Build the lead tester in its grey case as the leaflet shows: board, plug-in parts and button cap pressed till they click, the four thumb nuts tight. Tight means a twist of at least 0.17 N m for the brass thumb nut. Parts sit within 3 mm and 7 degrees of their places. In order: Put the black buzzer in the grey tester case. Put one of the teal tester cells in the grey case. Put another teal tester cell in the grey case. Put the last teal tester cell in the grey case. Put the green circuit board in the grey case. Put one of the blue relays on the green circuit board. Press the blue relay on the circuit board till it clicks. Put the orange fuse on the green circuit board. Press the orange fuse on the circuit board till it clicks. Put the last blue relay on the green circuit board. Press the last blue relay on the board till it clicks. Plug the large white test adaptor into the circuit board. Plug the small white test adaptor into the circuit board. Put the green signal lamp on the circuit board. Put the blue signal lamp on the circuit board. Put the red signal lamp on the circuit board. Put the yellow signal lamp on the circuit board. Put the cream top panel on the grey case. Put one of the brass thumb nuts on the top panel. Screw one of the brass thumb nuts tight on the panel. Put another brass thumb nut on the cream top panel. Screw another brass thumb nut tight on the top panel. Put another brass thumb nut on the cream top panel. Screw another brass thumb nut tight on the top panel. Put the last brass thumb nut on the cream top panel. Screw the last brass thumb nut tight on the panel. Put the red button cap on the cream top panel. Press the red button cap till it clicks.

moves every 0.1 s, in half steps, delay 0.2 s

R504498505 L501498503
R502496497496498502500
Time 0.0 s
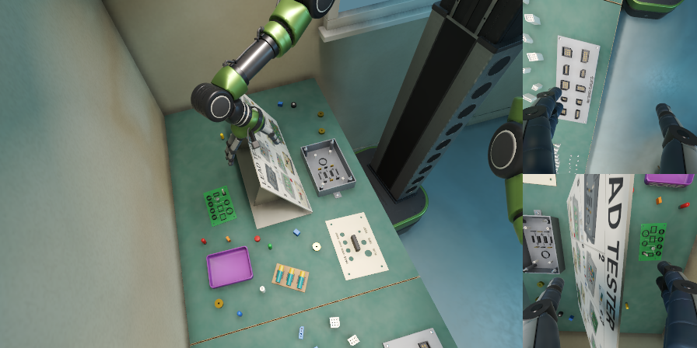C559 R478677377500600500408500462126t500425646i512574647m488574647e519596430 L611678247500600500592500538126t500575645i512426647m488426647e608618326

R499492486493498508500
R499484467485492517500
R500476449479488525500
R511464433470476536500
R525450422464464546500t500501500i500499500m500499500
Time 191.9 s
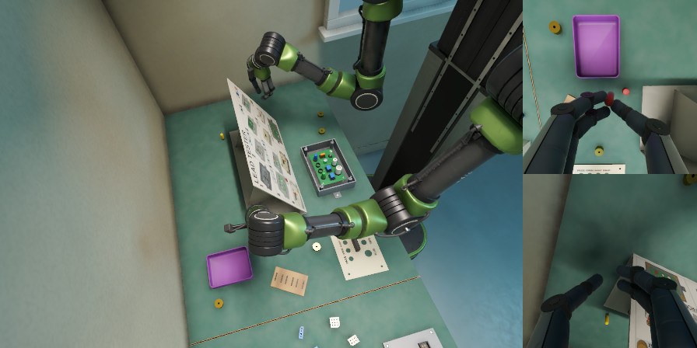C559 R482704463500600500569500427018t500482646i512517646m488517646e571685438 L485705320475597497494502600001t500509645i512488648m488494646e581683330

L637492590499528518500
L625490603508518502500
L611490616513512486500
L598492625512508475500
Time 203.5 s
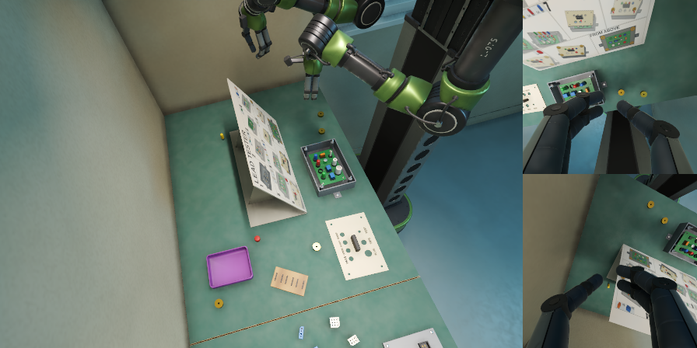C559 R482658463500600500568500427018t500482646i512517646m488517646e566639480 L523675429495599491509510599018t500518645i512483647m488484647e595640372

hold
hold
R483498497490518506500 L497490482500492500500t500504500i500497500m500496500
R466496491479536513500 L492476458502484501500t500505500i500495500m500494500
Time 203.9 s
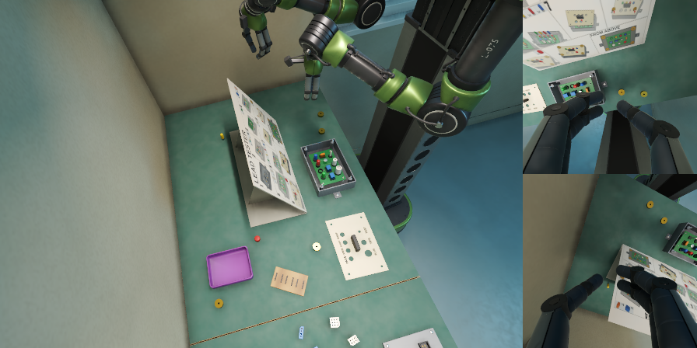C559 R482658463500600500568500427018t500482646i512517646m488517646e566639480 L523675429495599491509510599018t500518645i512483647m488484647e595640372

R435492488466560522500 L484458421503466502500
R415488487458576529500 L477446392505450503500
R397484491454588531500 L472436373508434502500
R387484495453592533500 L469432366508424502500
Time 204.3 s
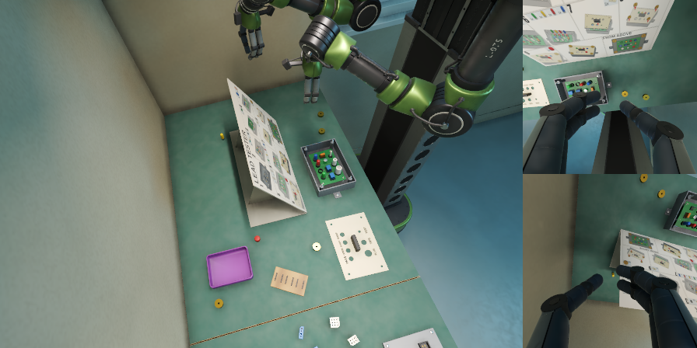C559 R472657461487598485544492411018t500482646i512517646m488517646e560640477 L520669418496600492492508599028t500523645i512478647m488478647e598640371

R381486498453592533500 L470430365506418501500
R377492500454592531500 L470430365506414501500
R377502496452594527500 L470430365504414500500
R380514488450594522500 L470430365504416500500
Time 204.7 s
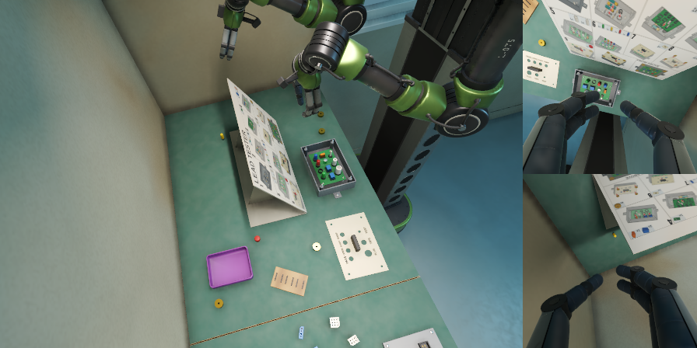C559 R451655460458587474496469405018t500482646i512517646m488517646e549640474 L515658395498600496448502586028t500523645i512478647m488478647e601640371

R387532476446594513500 L469430366503422499500
R397550463443592502500 L471432372503430499500
R416570453442590489500 L476444391503448499500
R435584448440586479500 L483458418501464498500
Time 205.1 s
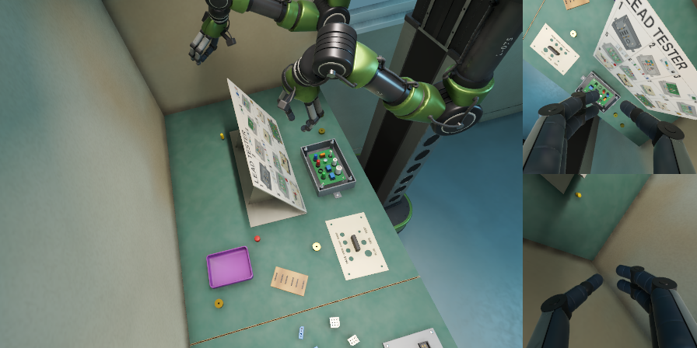C559 R430659456437575479453442434018t500482646i512517646m488517646e536639471 L509646372499600499415500553028t500523645i512478647m488478647e594640372

R459596448441586470500 L491474453
R475600451442586464500 L498488480498492499500
R493602457448586458500
R508600463453586454500
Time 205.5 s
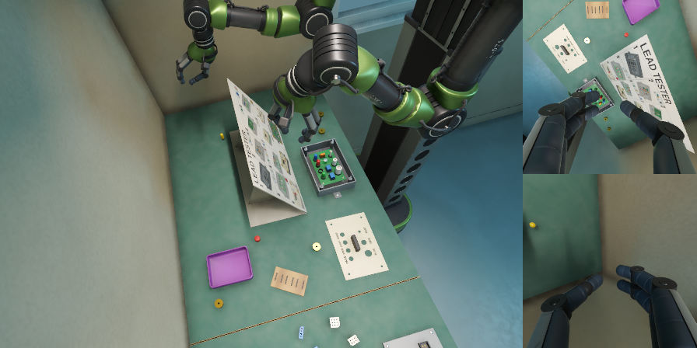C559 R420675447439578486423438489018t500482646i512517646m488517646e525636469 L506640361500600500408500539028t500523645i512478647m488478647e587640371

R522598466459588451500
R533596471463588448500
R544594472469588445500
R554590476473588443500 L503498499
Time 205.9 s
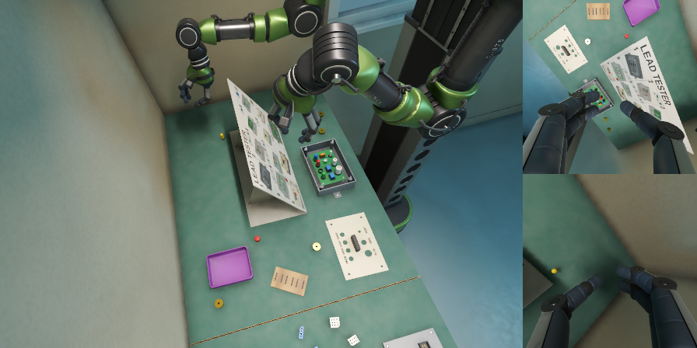C559 R422693442457590492418465545018t500482646i512517646m488517646e517633469 L506640361500600500408500539028t500523645i512478647m488478647e587640371

R562582474479588441500
R568576475482586439500
R568564475488580442500
R561554478491568448500
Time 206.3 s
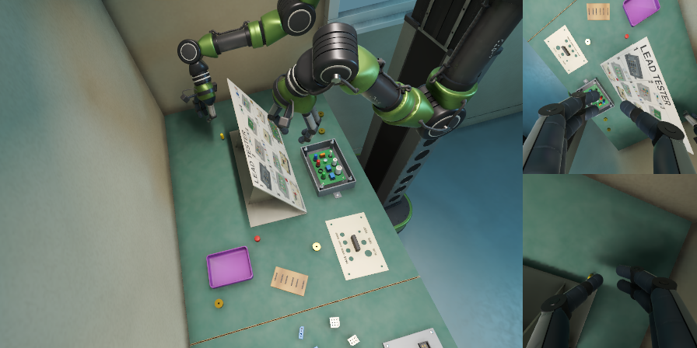C559 R433708437487599494447498585018t500482646i512517646m488517646e513632468 L506640361500600500408500539028t500523645i512478647m488478647e587640371

R544542484494546466500
R527534493497524482500
R513522498499510495500
R504510500
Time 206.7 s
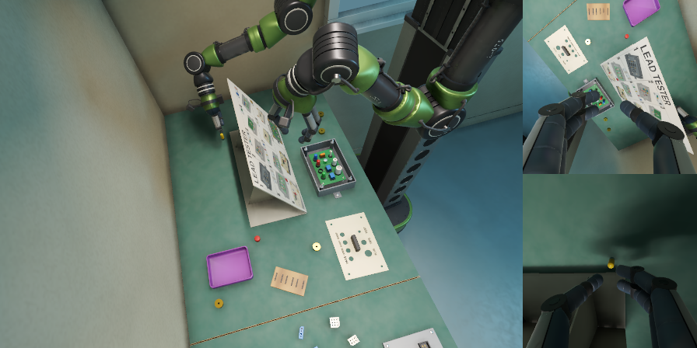C559 R441717434509599490478511597018t500482646i512517646m488517646e512631468 L507640361500600500408500539028t500523645i512478647m488478647e587640371

hold
hold
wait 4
R503516499
R503532499
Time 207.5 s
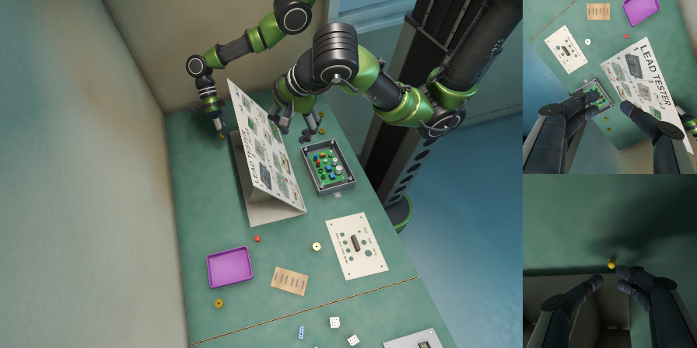C559 R442718434510599490479512597018t500482646i512517646m488517646e511631468 L507640361500600500408500539028t500523645i512478647m488478647e587640371

R503544499
R502544501
R502530501500500500500
R502514501
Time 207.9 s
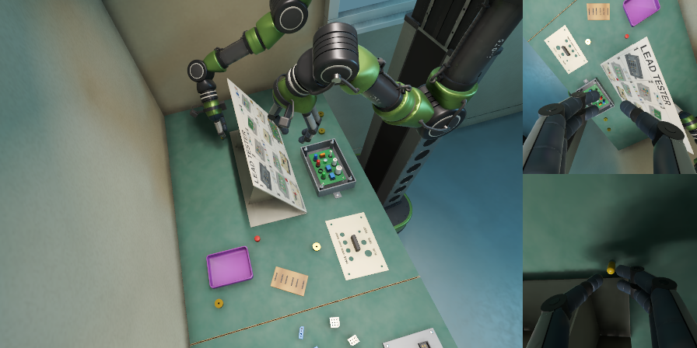C559 R442725434510599490479512597018t500482646i512517646m488517646e507628468 L507640361500600500408500539028t500523645i512478647m488478647e587640371

hold
Rt500504500i500497500m500496500
Rt500505500i500496500m500495500
Rt500505500
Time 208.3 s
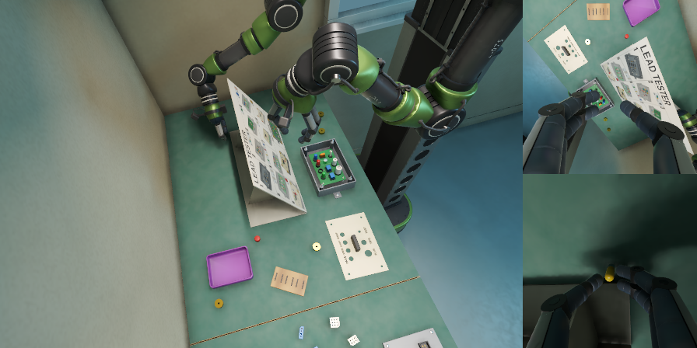C559 R442727434510599490479512597017t500483646i512517646m488516646e505627467 L507640361500600500408500539028t500523645i512478647m488478647e587640371

Rt500505500i500496500m500495500
Rt500505500i500496500m500495500
Rt500505500i500496500m500495500
Rt500500499i500501500m500495500
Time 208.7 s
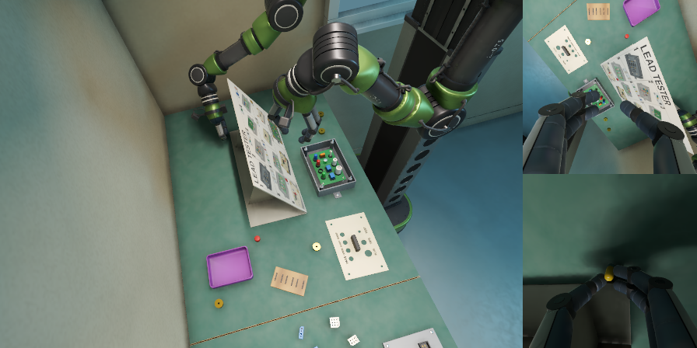C559 R442727434510599490479512597006t500488646i512513646m488510647e505627467 L507640361500600500408500539028t500523645i512478647m488478647e587640371

Rt500502499i500499500m500498500
Rt500505498i500496499m500499499
Rt500506498i500495498m500499498
Rm500499499
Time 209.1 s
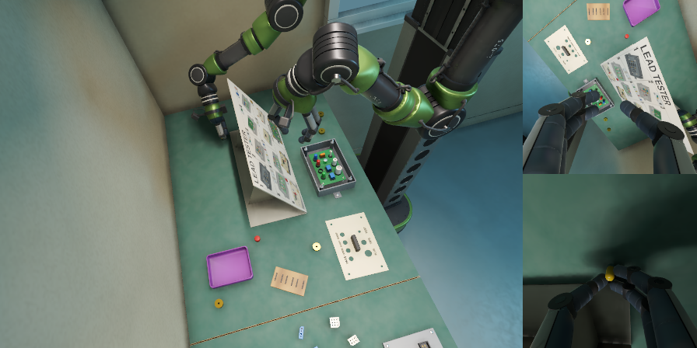C559 R442727434510599490479512597003t500490645i512513647m488506646e505627467 L507640361500600500408500539028t500523645i512478647m488478647e587640371

Rt500503499i500494498
hold
hold
R499476495500498500500
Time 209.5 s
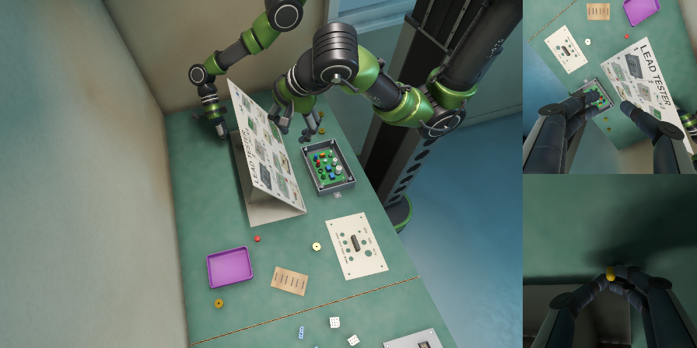C559 R442727434510599490479512597001t500491645i512513647m488506645e505627467 L507640361500600500408500539028t500523645i512478647m488478647e587640371

R494450487499492502500
R484410468501480505500
R478382450503468511500
R477362436504458516500
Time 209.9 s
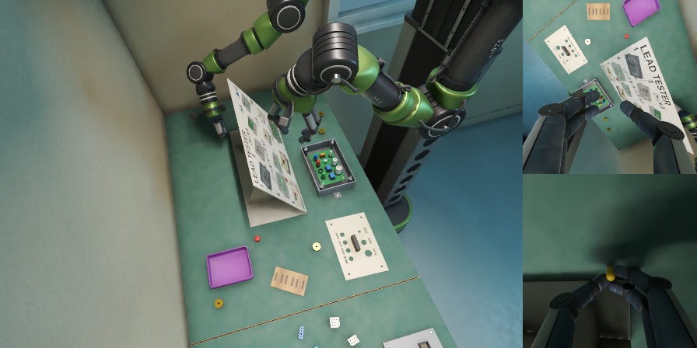C559 R440720432509599490475512596001t500491645i512513647m488506645e508629467 L506640361500600500408500539028t500523645i512478647m488478647e587640371

R480356431505454524500
R489354427505448531500
R498356425505444540500
R510358423502438548500
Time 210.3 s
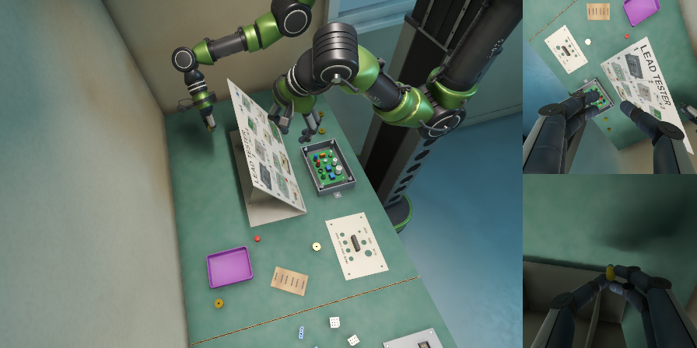C559 R436696421498600494450504586001t500491645i512513647m488506645e511630463 L506640361500600500408500539028t500523645i512478647m488478647e587640371

R520360419499432557500
R538368415497424565500
R550376414496418570500
R565390417499414573500
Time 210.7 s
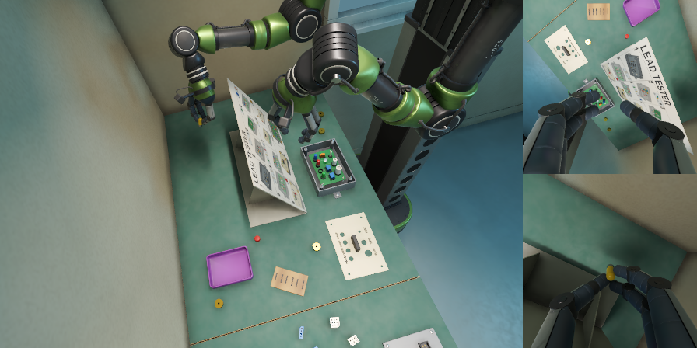C559 R438672407469594489423482561001t500491645i512513647m488506645e519633459 L507640361500600500408500539028t500523645i512478647m488478647e587640371

R574402425502412575500
R586420437507410576500
R594438446514410575500
R600458456522410573500
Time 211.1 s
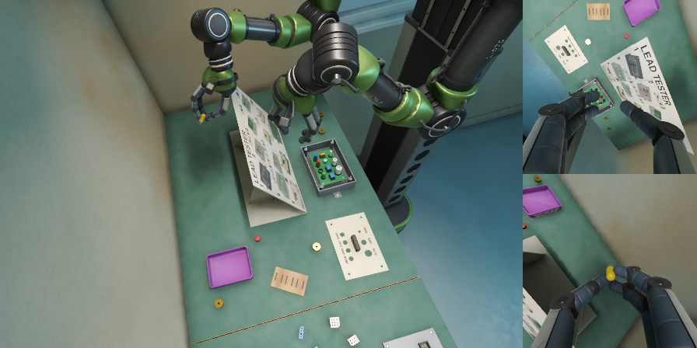C559 R449654393443574465418445517001t500491645i512513647m488506645e532637460 L507640361500600500408500539028t500523645i512478647m488478647e587640371

R604476465531410569500
R605496475539410564500
R603514482545410561500
R600534487552410558500
